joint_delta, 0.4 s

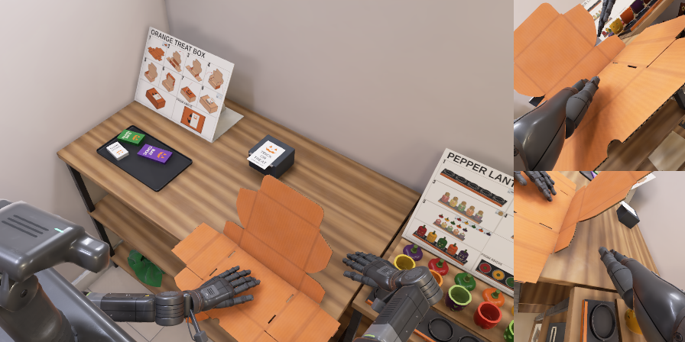R joints 60 23 -38 30 82 -72 -80, 610 -268 852, 2 3 -100, 39 92 3, 30, tips 56 104 74, 27 145 95, 5 154 102, -17 145 97, -40 121 88. L joints 6 22 -53 108 -24 -52 51, 384 29 778, 31 -7 -95, -91 28 -32, 21, tips 55 -104 75, 26 -143 97, 5 -137 116, -17 -140 103, -40 -124 84. Torso joints 359. Base. Camera -27 -389 1958, 53 42 -74, 61 -79 -1

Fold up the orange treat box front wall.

R363658491838542485631501t500500500i500500500m500500500l499502497 L598647456571754549368507i500500499m499485487r499495495l500499499 B500500500
